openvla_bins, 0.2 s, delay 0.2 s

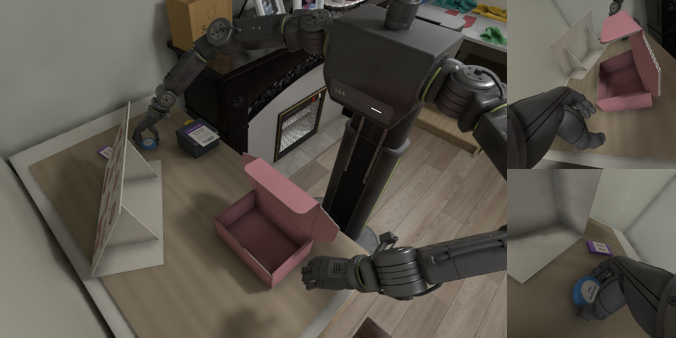R -402 -99 1172, 2 79 61, -97 17 -18, 48, tips 13 10 105, 18 71 105, 3 72 105, -11 66 102, -23 68 92. L 154 236 671, 2 58 82, 95 24 -19, 35, tips 12 -16 104, 17 -63 106, 3 -64 106, -11 -64 102, -23 -65 92. Base. Camera 824, 2 -68 -73

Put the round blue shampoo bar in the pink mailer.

129 111 109 128 128 128 106 128 128 128 128 128 128 128 128 128 128 128 128 128 128 128 128 128 128 128 128 128 113 128 128 128 128 128 128 128 128 128 128 128 128 128 128 128 128 128 128
